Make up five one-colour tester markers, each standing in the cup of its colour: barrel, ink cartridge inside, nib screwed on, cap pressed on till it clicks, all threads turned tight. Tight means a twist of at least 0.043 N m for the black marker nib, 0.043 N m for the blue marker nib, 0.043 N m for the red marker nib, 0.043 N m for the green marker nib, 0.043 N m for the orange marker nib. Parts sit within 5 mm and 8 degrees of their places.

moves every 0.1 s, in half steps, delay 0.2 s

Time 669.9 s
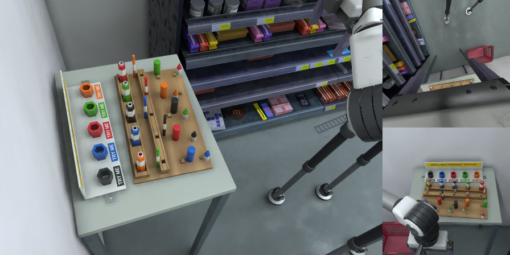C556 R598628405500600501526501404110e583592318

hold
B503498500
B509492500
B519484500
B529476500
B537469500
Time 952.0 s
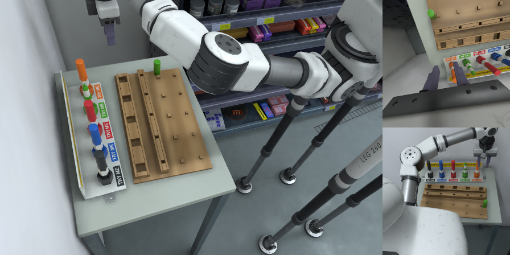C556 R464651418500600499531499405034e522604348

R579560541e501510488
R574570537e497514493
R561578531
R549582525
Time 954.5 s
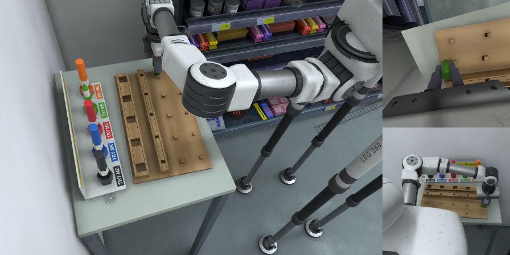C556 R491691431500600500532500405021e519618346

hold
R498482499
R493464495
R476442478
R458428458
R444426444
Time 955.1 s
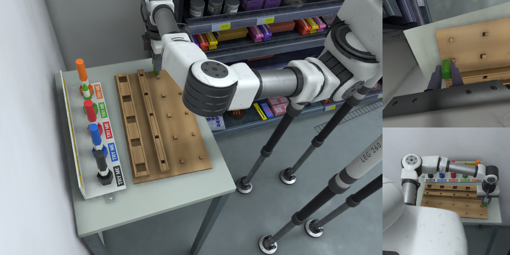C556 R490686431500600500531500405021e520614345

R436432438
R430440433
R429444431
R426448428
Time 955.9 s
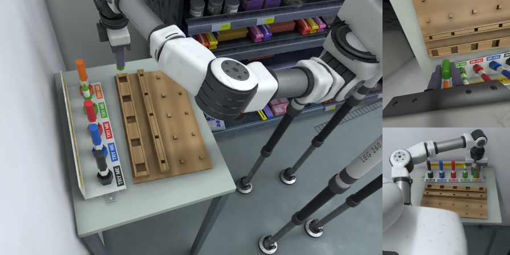C556 R462660404500600501531500405021e525607338

R432476433
R451494451
R472512473
R487516491
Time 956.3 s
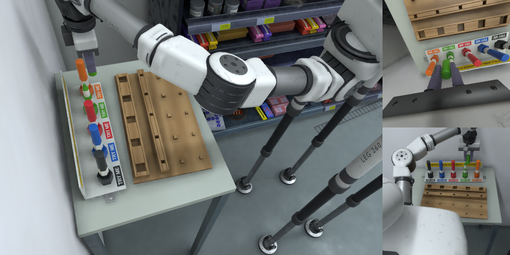C556 R447653389500600500532500405021e523607342

R497510498
R500504500
hold
hold
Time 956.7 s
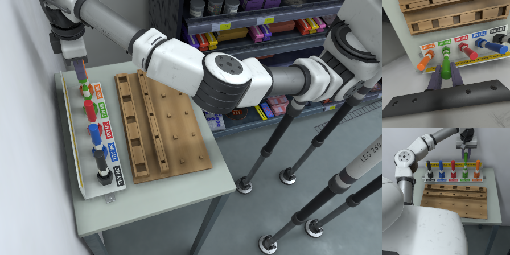C556 R445656387500600500531500405021e522609342

hold
R500510500
R500522500
R500534500
R500540500
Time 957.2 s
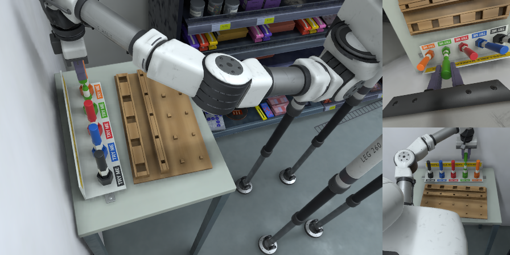C556 R445657387499600500532500405021e522610341

R500540500
R500534500
R500532500
R500530500
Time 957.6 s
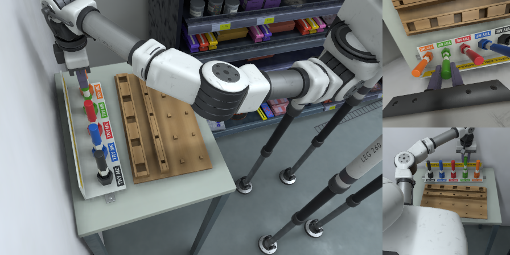C556 R444665387499600500531500405021e522613340

R500526500
R500520500
R500520500
R500524500
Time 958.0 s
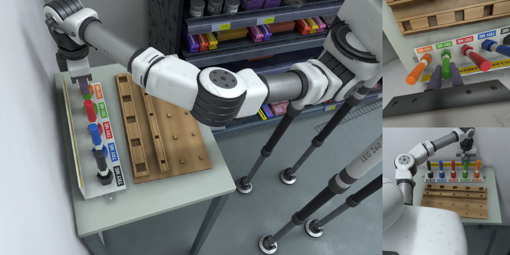C556 R444670387499600500532500405021e522615340

R500526500
hold
R498524499
hold
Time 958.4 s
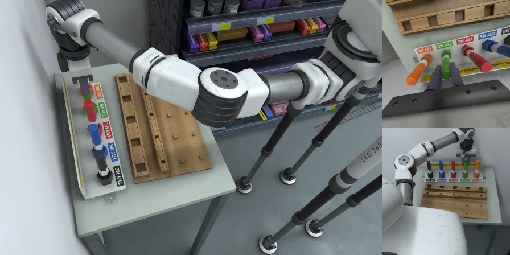C556 R445670388499600500532501405021e522616339

R498522499500500497513
R498514499
R498504499
R498500499
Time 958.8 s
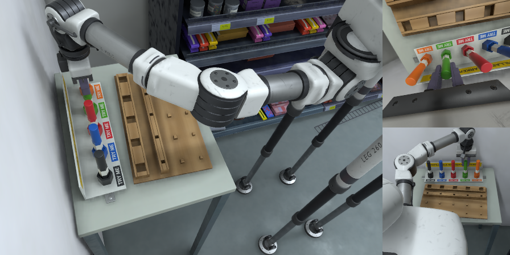C556 R445670388499600500532500405021e522616340

hold
hold
R500500500
hold
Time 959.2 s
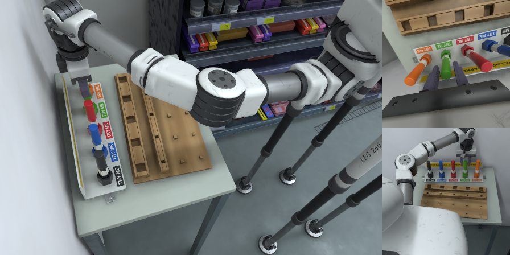C556 R445670387500600500532500405034e522616340

hold
R504484501500500500526
R509464504
R529440511
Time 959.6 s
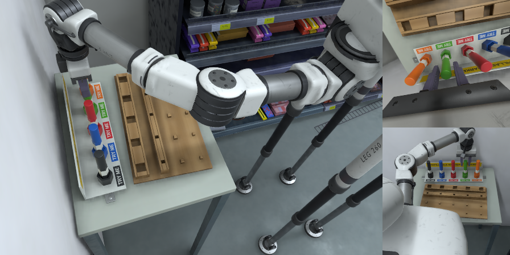C556 R445670387500600500532500405034e522615340

R549424517
R564424520
R569438524
R556468517
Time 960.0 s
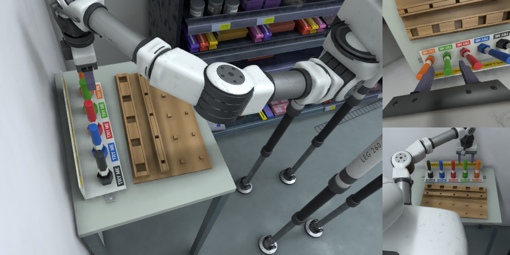C556 R452657390500600500532500405060e526607336

R536494511
R515508506
hold
R500502500
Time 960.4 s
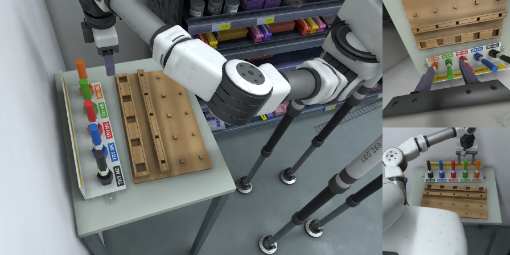C556 R462651393500600500532500405060e529604333

hold
hold
R500500500
hold
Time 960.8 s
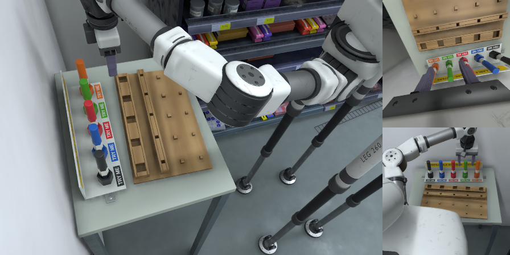C556 R462652393500600500532500405060e529604333

hold
hold
hold
hold
